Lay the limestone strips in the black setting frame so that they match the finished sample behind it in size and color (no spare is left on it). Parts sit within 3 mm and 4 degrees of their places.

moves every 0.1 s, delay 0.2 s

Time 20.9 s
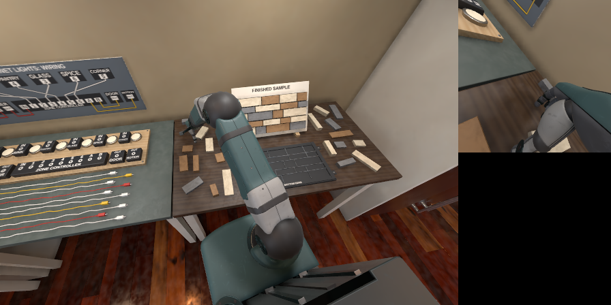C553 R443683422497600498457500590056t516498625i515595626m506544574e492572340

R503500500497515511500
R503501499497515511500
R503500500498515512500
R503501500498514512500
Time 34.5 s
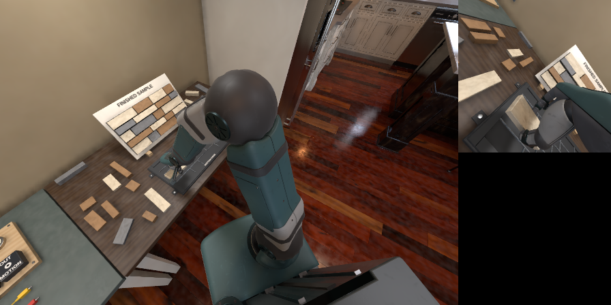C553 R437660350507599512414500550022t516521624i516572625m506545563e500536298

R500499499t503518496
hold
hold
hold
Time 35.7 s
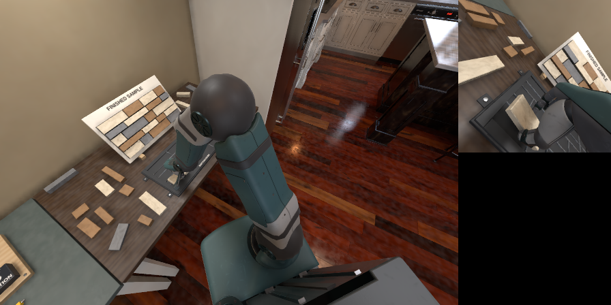C553 R438671350507599512414500551022t517521625i516572625m506545563e494541304

hold
hold
R500504500501499500500
R500509500501498499500
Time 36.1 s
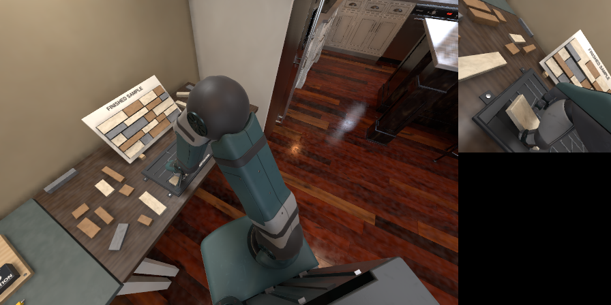C553 R439673350507599512414500551022t516521624i516572625m506545563e492542305

R500510500501498499500
R500509500
R500507499
R500506500t500514497i501486497
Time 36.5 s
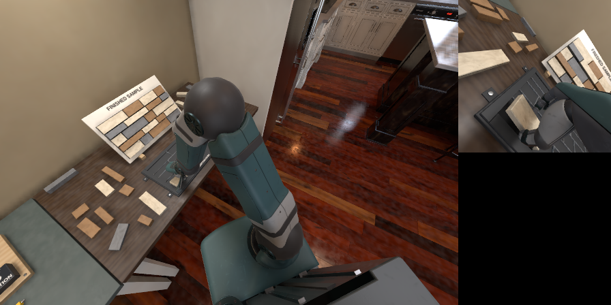C553 R439676350508599514413500549022t516521624i516572625m506545563e490544307

R500504500t500504499i500495499
Rt499499500i500501500
Rt499497500i500503500
Rt499495500i500505500
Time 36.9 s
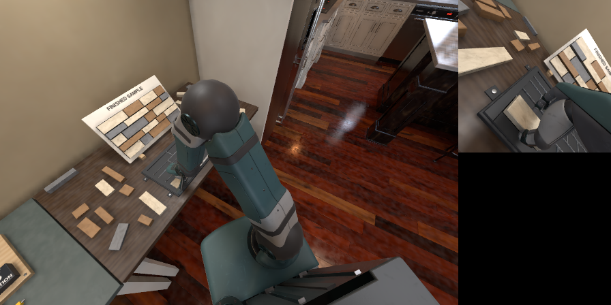C553 R439679350508599514413500549023t517521624i516573625m506545563e489546309

Rt499494500i500506500m500499505
Rt499494500i500504500m500500506
Rt499495500i500501500m500500506
Rt499497500m500500506
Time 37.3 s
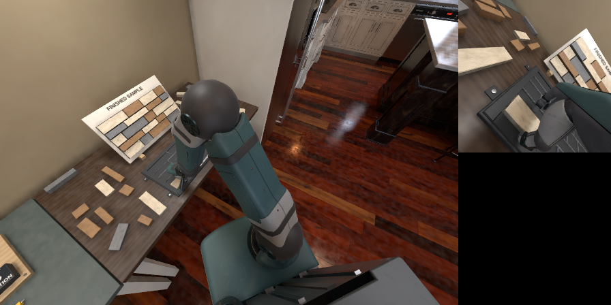C553 R439679350508599514413500549030t516516624i516578626m506544564e489546308

Rm500499505
hold
Rt499500501
Rt499501501
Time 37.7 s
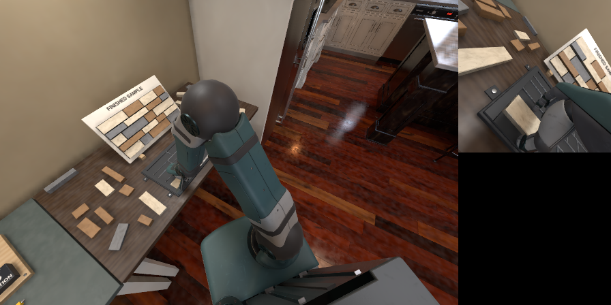C553 R439679350508599514413500549034t515512624i516579626m506544573e489546308

R500499500i499501500
R500492500
R500482500
R497472499t500500499i500501500
R490468497499500501500t501500499
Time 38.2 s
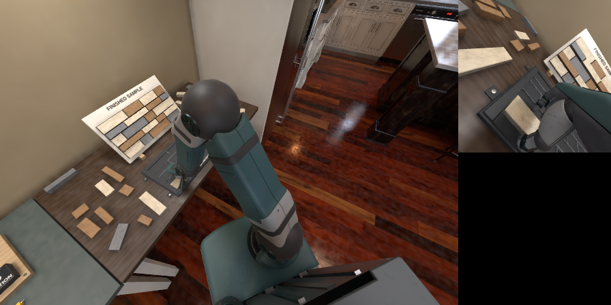C553 R439678350508599514413500549034t514513625i515580626m506543574e489545308

R477475493497499501500
R464485489496499502500
R454493487495499503500
R450497485495499503500
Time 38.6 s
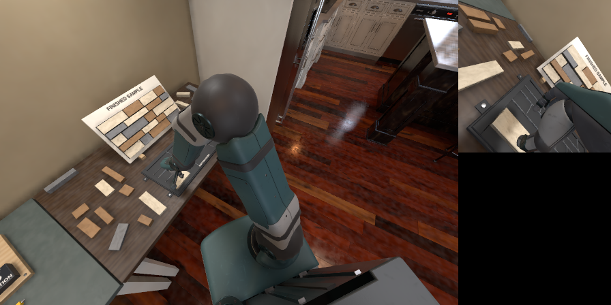C553 R434666348507599512412500548034t515513624i515581626m506543574e494540301

R450499484494500503500
R449500483494500503500
R449500483495501504500
R449500483495501504500
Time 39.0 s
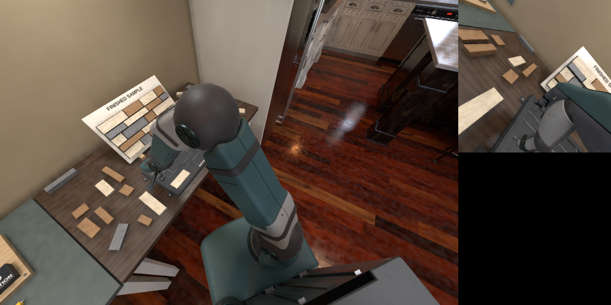C553 R414664343503600504412500547034t515513624i515581626m506543574e487543300

R449500483495501504500
R449500483494502504500
R449500484494503504500
R449499484494503504500
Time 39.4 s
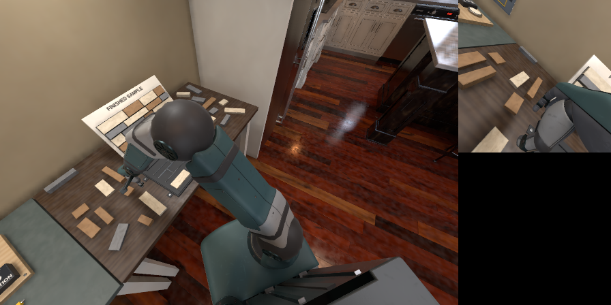C553 R393664336499600497412500548034t515513624i515581626m506543574e477550300

R450500484495503504500
R450500484495503504500
R450500484494504504500
R450500484494504505500
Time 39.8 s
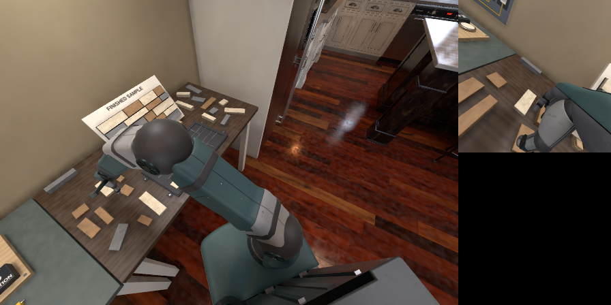C553 R371664329494599488414501552034t515513624i515581626m506543574e467559298

R453500485495504505500
R458501487495504505500
R471504491
R484507495498501502500
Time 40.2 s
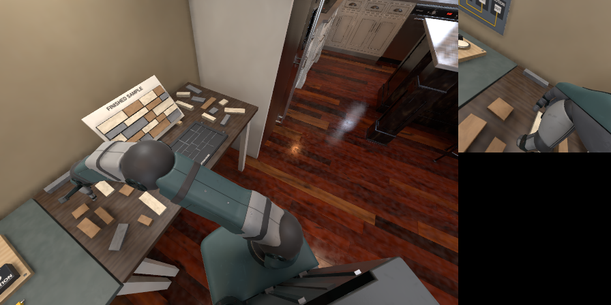C553 R350664322488597480417501556034t515513624i515581626m506543574e457571297

R494504499499501502500
R498502500
hold
hold
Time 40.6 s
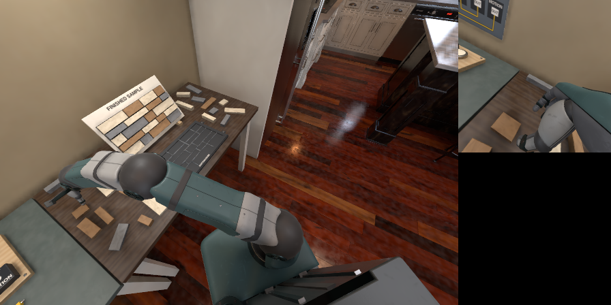C553 R342666319484596477419501559034t515513624i515581626m506543574e452579296

R497507495
R494515490499500501500
R491524485498501502500
R490527484497501502500
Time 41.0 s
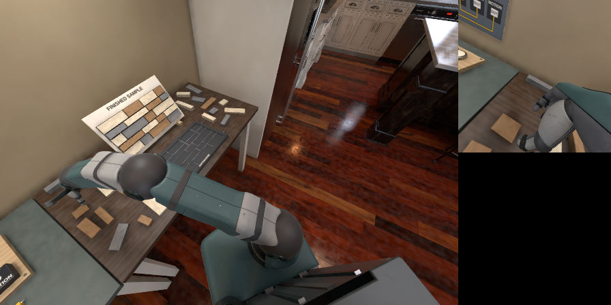C553 R341667319483596477419500559034t515513624i515581626m506543574e452580296

R492524488498501502500
R496519494
R498515497
R500512499
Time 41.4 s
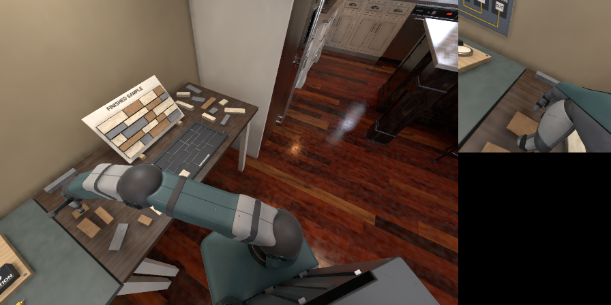C553 R337677313481595474420500559034t515513624i515581626m506543574e448588294

R500508500
hold
hold
Rt500505500i500495500
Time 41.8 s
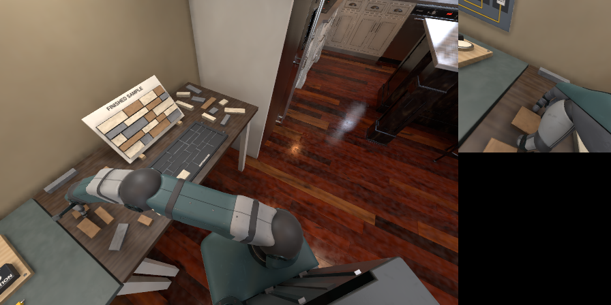C553 R337683312481595474420500560034t515513624i515581626m506543574e447591294

hold
Rt500505500i500495500
Rt500504500i500494500
Rt500503500i500494500
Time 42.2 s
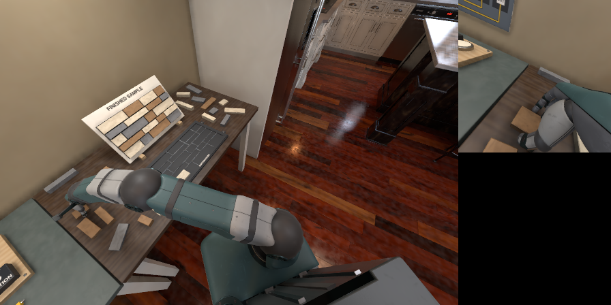C553 R337683312481595474420500560028t515517624i515576626m506543574e447591294

Rt500504500i500494500
Rt500503500i501495499
Rt501510498i502489497m500500498
Rt501517497i502483496m500500497
Rt501519496i502483496m500500497
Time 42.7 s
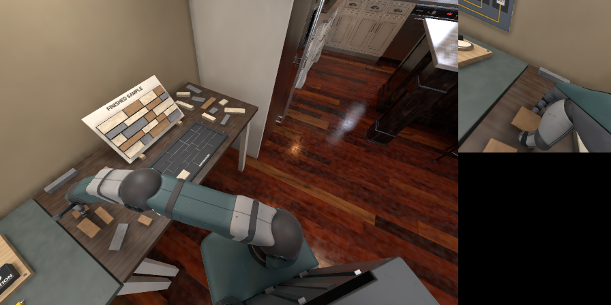C553 R337683312480595474420500560024t515519624i515572626m506543574e447591294

Rt501519496i502482496m500500497
Rm500500497
Rm500500497
Rm500500497
hold
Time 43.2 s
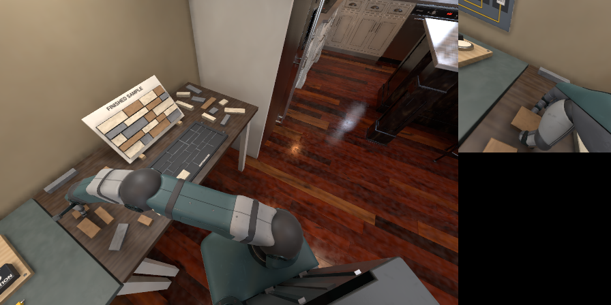C553 R337683312481595474420500560022t515520624i515571625m507543569e447591294

R500498500i502482495m500500497
R501490500
R502479499
R508466498501499499500t502519496m500501498
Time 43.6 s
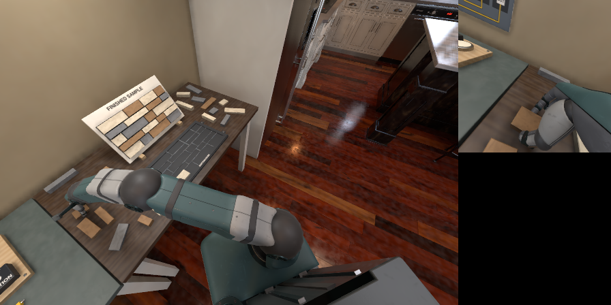C553 R337682312481595474420500560022t515520624i515571625m507543565e447591294

R516458497501498499500
R530463494503496498500
R543475491504495497500
R550487489505494496500
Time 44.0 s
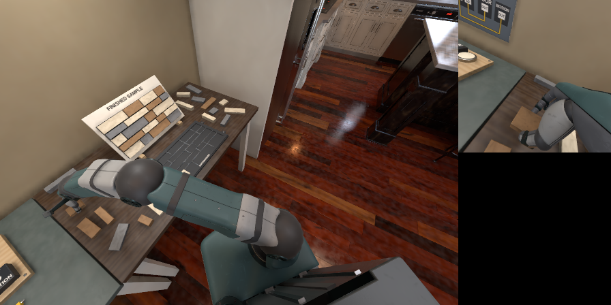C553 R341668312481595475419499558023t515520624i515571625m507544563e451580293

R553493489505493496500
R554497489505493496500
R554497489505493496500
R554497488505493496500
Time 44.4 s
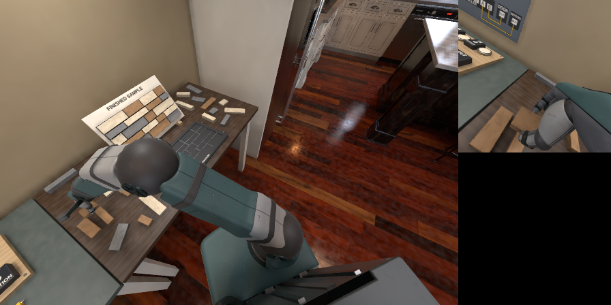C553 R362663308487597481414499550023t515520624i515571625m507544563e462561290

R555497488505493496500
R554497488505493496500
R554497489505493497500
R554497489505493497500
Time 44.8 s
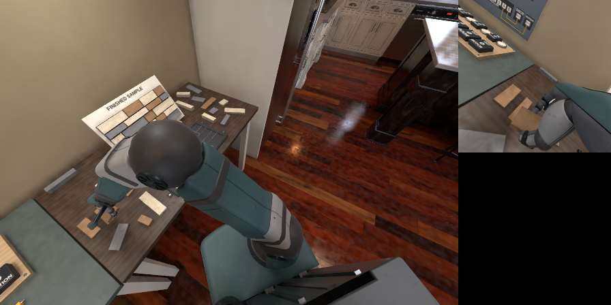C553 R385662303493599487409499541023t515520624i515571625m507544563e474548288

R551497489504494497500
R541498491503495497500
R529499494502496498500
R515500497
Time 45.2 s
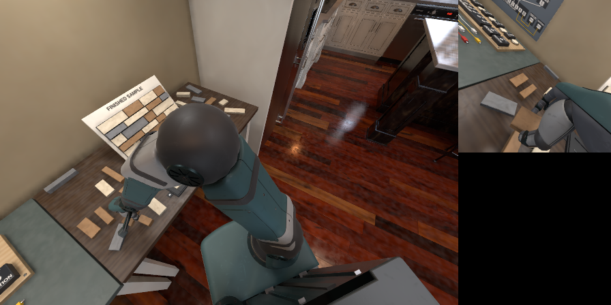C553 R406660299497600493406499533023t515520624i515571625m507544563e487539285

R505500499500499499500
hold
hold
B500500496
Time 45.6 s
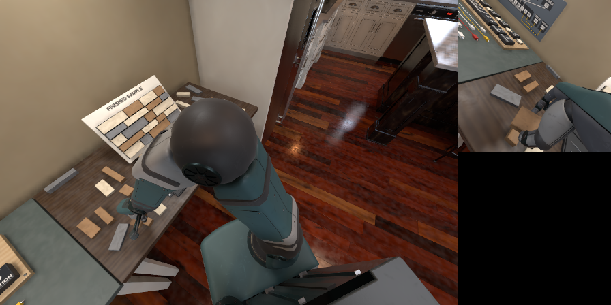C553 R412660298498600495405500531023t515520624i515571625m507544563e492537283

R500500500500500500500 B500500485
B499500469
R501499501 B499500454
R501499501 B500500443
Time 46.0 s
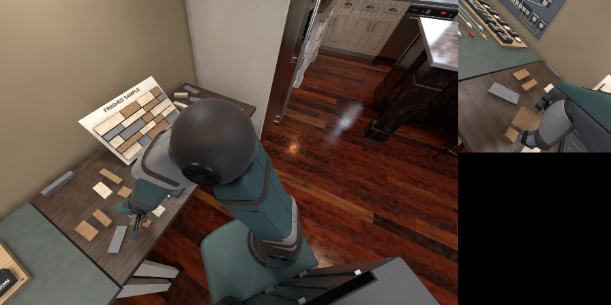C553 R412660298498600495405500530023t515520624i515571625m507544563e492537283

B500500434
R500500501 B500500428
B501500427
B501500431
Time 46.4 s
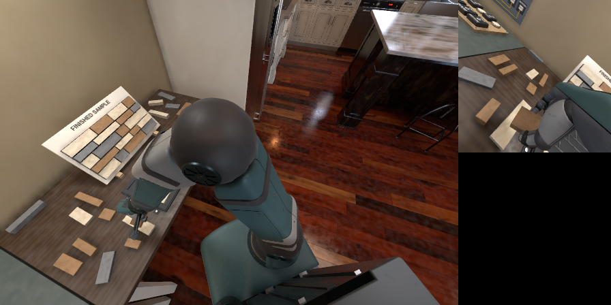C553 R412660298498600495405500531023t515520624i515571625m507544563e492537282

B501500437
B501500449
B501500463
R500500500 B501500479
